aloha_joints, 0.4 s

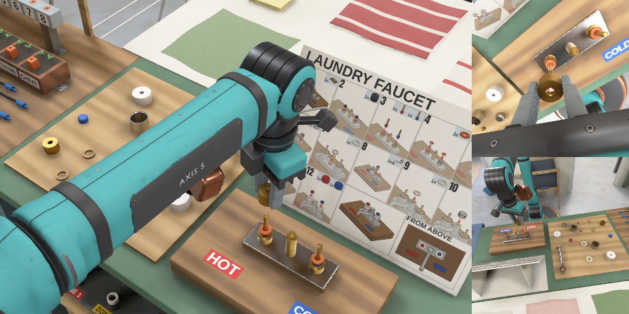R joints 12 -10 103 0 87 -162, 542 -102 185, 0 0 -100, -50 -86 0, 31. Camera 4 -327 873, 61 32 -72, 47 -88 0
[0.209, -0.177, 1.800, 0.000, 1.517, -2.824, 0.28]

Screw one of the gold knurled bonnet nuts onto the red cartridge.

[0.208, -0.179, 1.833, 0.000, 1.486, -2.823, 0.18]
